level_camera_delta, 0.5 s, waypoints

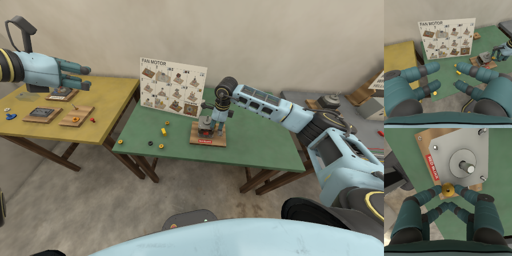R 125 502 393, 0 100 0, 37 0 93, 18, tips 18 -17 130, 19 17 130, -19 5 127, -19 -5 127. L -302 204 349, 35 57 74, 90 0 -43, 24, tips 19 20 109, 19 -20 109, -19 -20 109, -19 20 109. Base. Camera 1442, 0 79 61, 100 0 0

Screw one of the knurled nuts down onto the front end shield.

R480499488500656500486t501505499i500493497m500502501r500498500 L500500500500500500500t500500500i500500500m500500500r500500500 B500500500
